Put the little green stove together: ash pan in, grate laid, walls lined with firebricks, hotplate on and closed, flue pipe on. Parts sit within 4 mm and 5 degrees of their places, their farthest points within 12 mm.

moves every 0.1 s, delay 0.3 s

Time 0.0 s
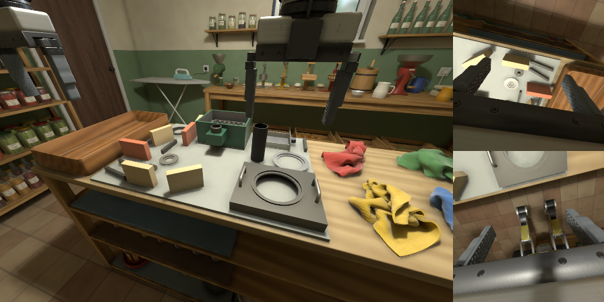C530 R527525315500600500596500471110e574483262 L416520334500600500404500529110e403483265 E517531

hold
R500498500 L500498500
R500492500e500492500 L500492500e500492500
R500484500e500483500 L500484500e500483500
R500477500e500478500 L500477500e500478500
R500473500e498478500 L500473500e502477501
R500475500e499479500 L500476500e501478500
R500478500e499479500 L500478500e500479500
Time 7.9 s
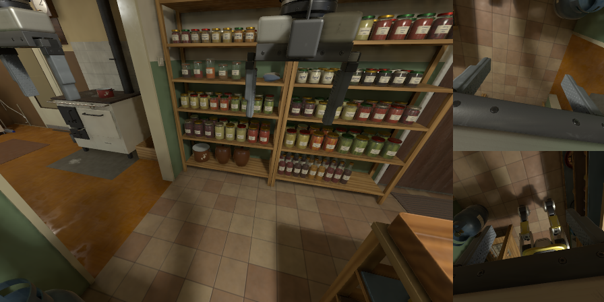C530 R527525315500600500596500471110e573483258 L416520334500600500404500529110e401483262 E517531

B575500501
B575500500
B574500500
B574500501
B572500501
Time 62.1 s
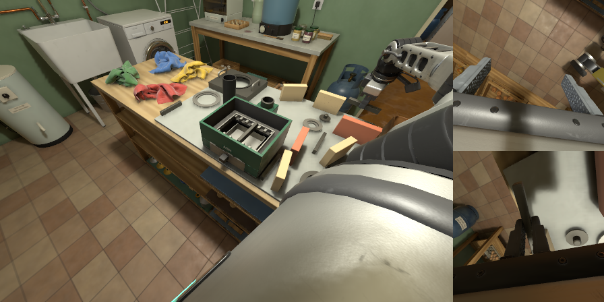C549 R638594388521596519430528434011e606534309 L399550266484597520591522465110e407477186 E462550

R453483483494480499500
R450494482494479499500
R448500482493478500500e503505493
R447502482493477501500e501506497
R447502482494477501500
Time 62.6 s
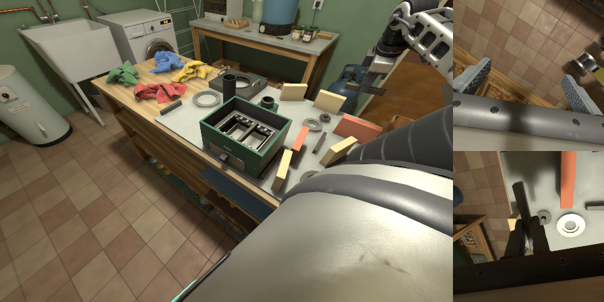C549 R621576382519597516451524416011e610536302 L399550266484597520591523465110e407477185 E462550

R447502482494478501500
R447503481494478501500
R447503482494477501500
R447502481494477501500
R447502481494477502500e493498513
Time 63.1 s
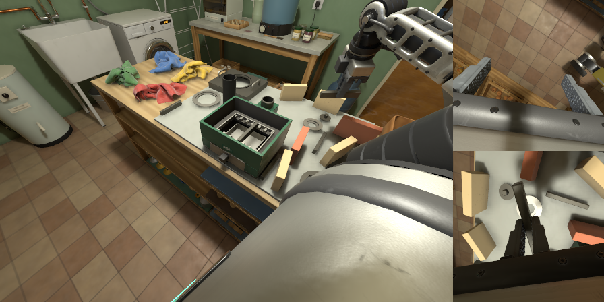C549 R594576372514598513487514402011e611537299 L399550266484597520591523465110e407477186 E462550

R448502481495477502500
R448501482495478502500
R448502481496478502500
R448502481496478502500
R449503481496478502500
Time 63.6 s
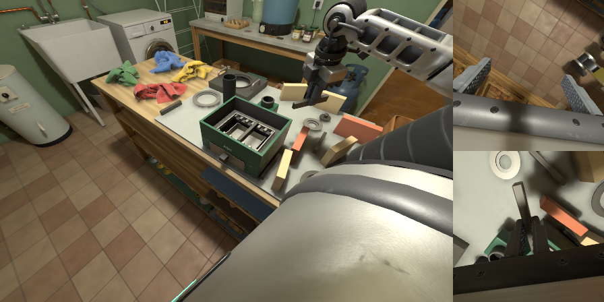C549 R570576363509599508524506403011e609535305 L399550266484597520591522465110e407477185 E462550

R450506482496478502500
R452511483497479503500
R460519485498482503500
R471525489498487502500
R485525495499493501500
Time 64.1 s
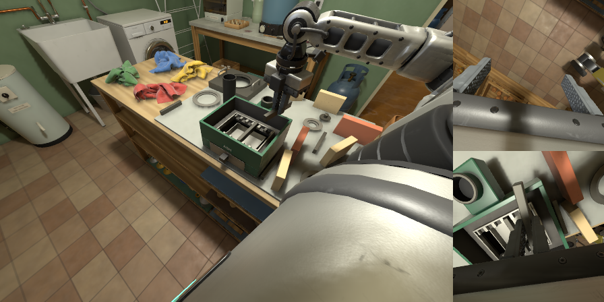C549 R540578353503600503564500423011e601530316 L399550266484597520591523465110e407477185 E462550

R495520499
R500510500
hold
hold
R500499500
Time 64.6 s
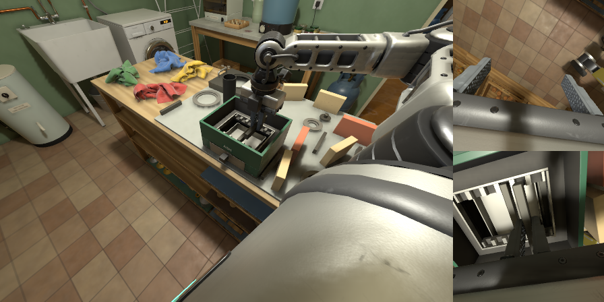C549 R527589348500600501578500437011e594529323 L399550266484597520591522465110e407477185 E462550

R500501500
R499508500
R499514500
R500516500e497499502
R500515500e497499502
R500512500e499500502
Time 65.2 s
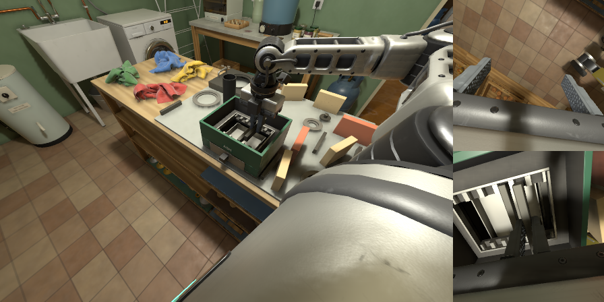C549 R526592348500600501578501437011e594530323 L399550266484597520591522465110e407477185 E462550

R500508500e499502501
R500503500e500501501
R500501500e500500501
Re500500501
hold
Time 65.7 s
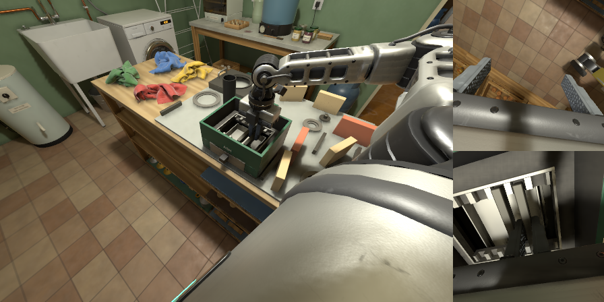C549 R526600348500600501578500437011e593531324 L399551266484597520591522465110e407477186 E462550

hold
R500502500500500500510
R500502500500500500506
hold
R500500500
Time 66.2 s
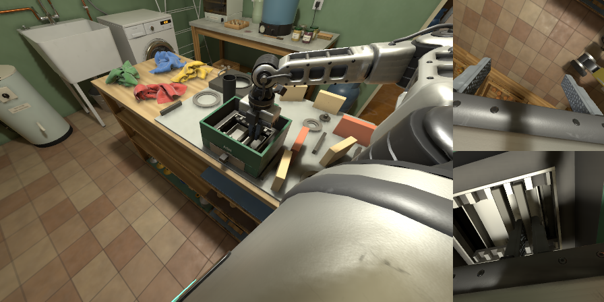C549 R526600348500600501578500437011e593530324 L399550266484597520591523465110e407477186 E462550

R500496500
R500487500
R502478500
R509471500
R519469502500500500514
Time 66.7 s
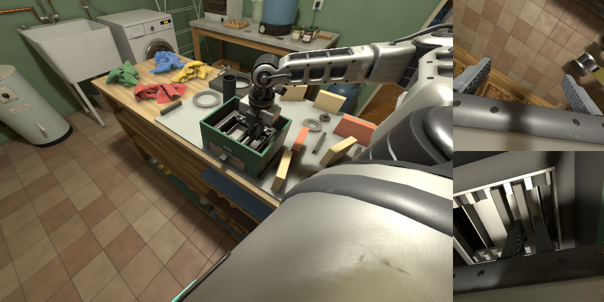C549 R526599348500600501578500437017e593530324 L399550266484597520591523465110e407477186 E462550

R533475503
R545483504
R552490506e527513466 Le501500500
R553495506e523516466
R553499506499499500500
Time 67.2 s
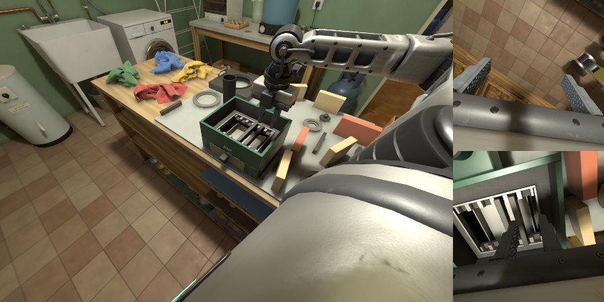C549 R537585349500600501578501437031e600530317 L399550266484597520591522465110e407477186 E462550

R553501506
R553502505
R552506505e510509474
R551514506e508507477
R545523505e506505481
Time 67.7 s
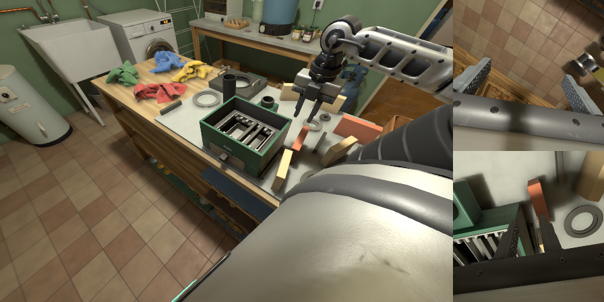C549 R565583352499600500578501438031e612536299 L399550266484597520591522465110e407477185 E462550

R535533503e504504486
R523537502e502503492
R512532502e500501499
R504522501e500500500
R500511500e500500500
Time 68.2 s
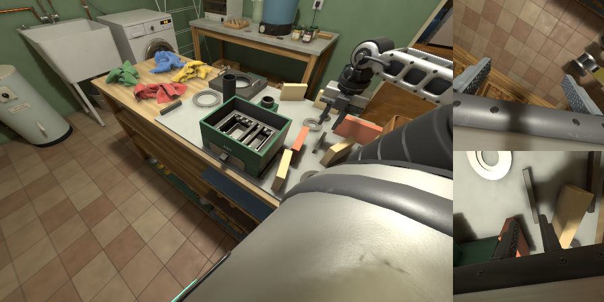C549 R587593354499600500578500438031e616540288 L399550266484597520591522465110e407477186 E462550

Re500500500
hold
hold
hold
R501506501
R502513502500501500500
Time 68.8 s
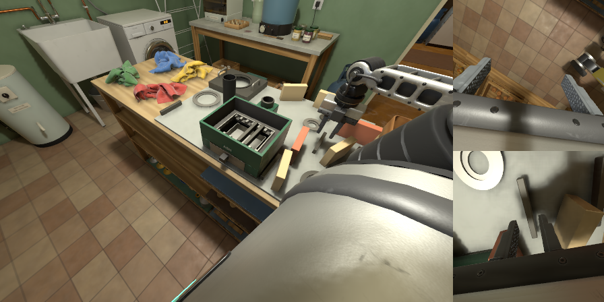C549 R590603354500600500578500438031e616540287 L399550266484597520591522465110e407477186 E462550

R502518501
R501518500
R500516500e499503502
R500512500
R500506500
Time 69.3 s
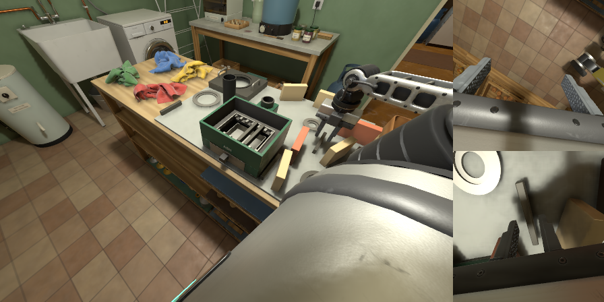C549 R591609355500600500578500437031e615540288 L399550266484597520591522465110e407477186 E462550

hold
hold
R500500500500500500468
hold
hold
hold
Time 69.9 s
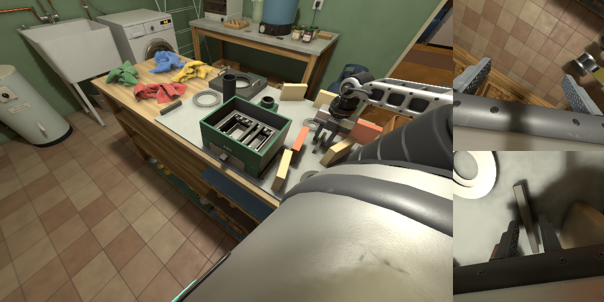C549 R591613355500600500578500437031e615540289 L399550266484597520591522465110e407477186 E462550

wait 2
R500490500
R499478500
R496463499500499500500e501499497
R491452498500498500500e501500497
R483449496500496500500e500498501
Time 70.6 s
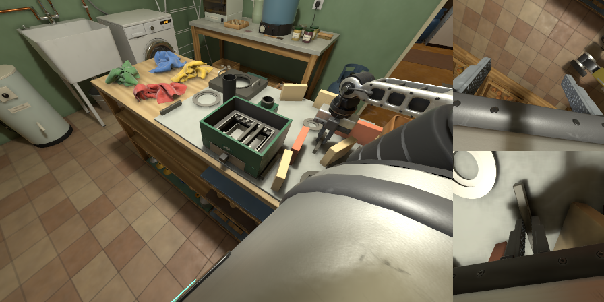C549 R591612355500600500578500437011e615540289 L399550266484597520591522465110e407477185 E462550

R474453494500494500500e498497507
R463463491500492500500e497497511
R456472489500490500500e495496516
R451481487499489500500e493495521
R448487487499488500500e490494526
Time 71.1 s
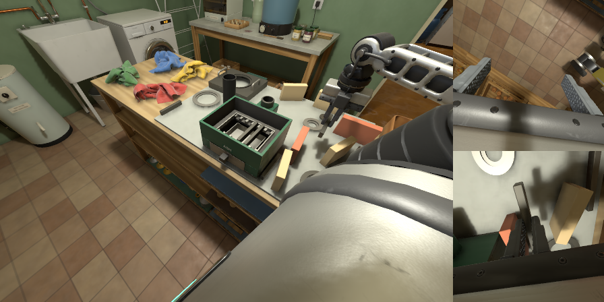C549 R584588353500600500581500442011e615539288 L399550266484597520591523465110e407477186 E462550

R447491487500488500500
R447492486500487500500
R447493486500487501500
R447493487500488501500
R447493486500488501500
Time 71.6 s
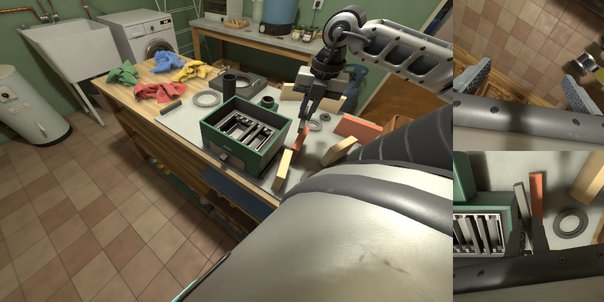C549 R558578347501600500591499460011e611536300 L399550266484597520591522465110e407477185 E462550

R447493486500488500500
R447493486500488500500
R447492487499488500500e459480534
R447492487499488501500
R447492487500488501500
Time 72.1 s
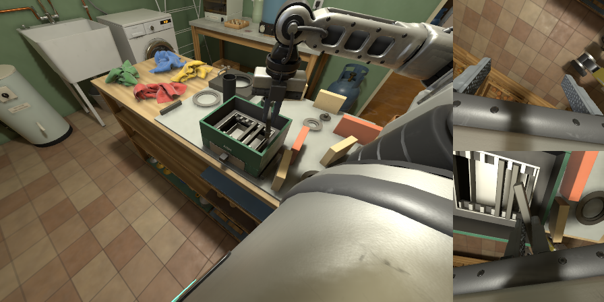C549 R529575339501600500598499482011e598529319 L399550266484597520591523465110e407477185 E462550

R447493486500487501500
R447493486500487500500
R446492486500488500500
R447493486500488501500e445488509
R447495487500488501500e445488504
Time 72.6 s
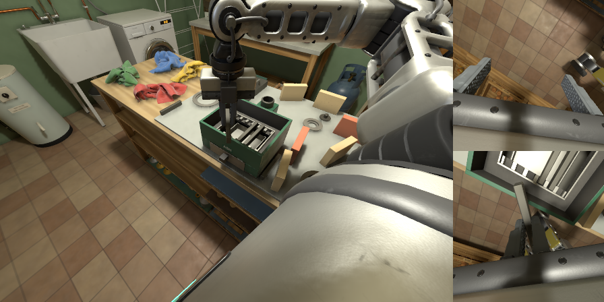C549 R501571332501600500600499505011e573520335 L399550266484597520591523465110e407477186 E462550

R449497487500488501500
R457502488500490500500
R467507492501492500500
R482512496500495501500
R494515499500498501500
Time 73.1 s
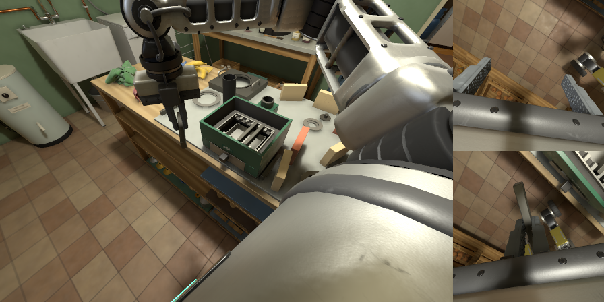C549 R472569325501600499596500527011e543514340 L399550266484597520591523465110e407477186 E462550

R500510500
R501503500
hold
hold
B500500501
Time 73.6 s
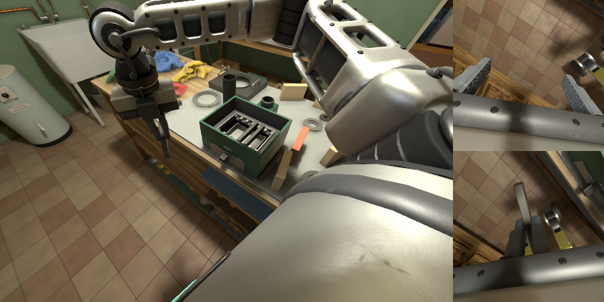C549 R463574322500600500594500535011e533517339 L399550266484597520591523465110e407477185 E462550

B500500511
B500500528
R499499499 L499500499 B500500546
L499500498 B500500556
R499499499 B500500558
B500500551
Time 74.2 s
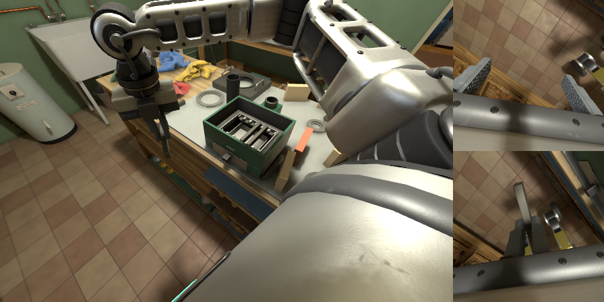C549 R463575322500600500594500534011e533517339 L399550266484597520591522465110e407477185 E461550

B500500536
B501500516
R502500501 L501500502 B507500503
L501500502 B519500498
B533500499
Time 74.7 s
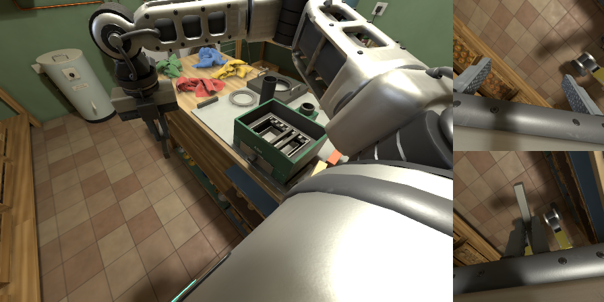C549 R463574322500600500594500534011e533517339 L399550266484597520591522465110e407477185 E462550

B546500500
R498500501 B555500500
B560500500
B561500500
B557500500
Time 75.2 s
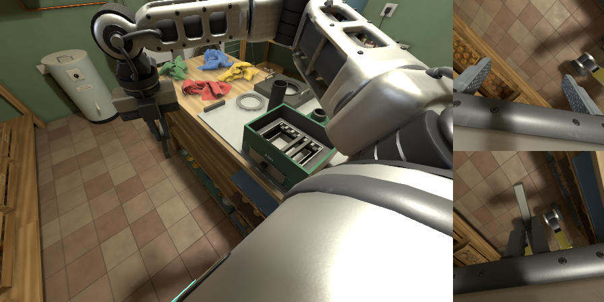C549 R463574322500600500594500535011e531517342 L399550266484597520591523465110e405477188 E461550

B549500500
B538500500
B524500500
B509500499
B500500496
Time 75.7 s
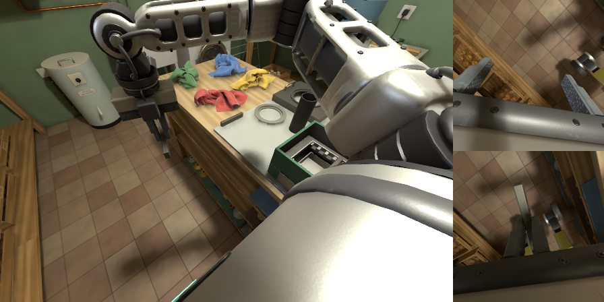C549 R463575322500600500594500534011e534517339 L399550266484597520591522465110e407477185 E462550

B498500489
B500500480
B501500471
R501499501 L500500501 B501500464
B500500456
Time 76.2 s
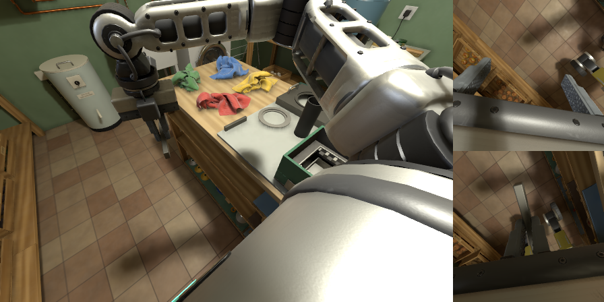C549 R463574322500600500594500535011e533517340 L399550266484597520591523465110e407477186 E462550

R501499500 B500500449
B500500443
L501500501 B500500437
B500500431
B500500427
